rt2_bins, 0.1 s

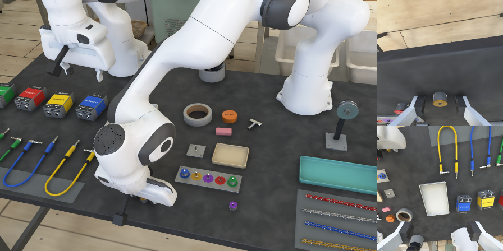R 486 -183 268, 0 0 -100, 0 -100 0, 80. L 627 39 15, -26 0 -97, 0 -100 0, 44. Camera 1112 416 768, -68 -33 -65, -39 92 -5

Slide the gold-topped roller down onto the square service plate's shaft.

0 128 128 128 128 128 128 0 128 128 128 128 128 128 242
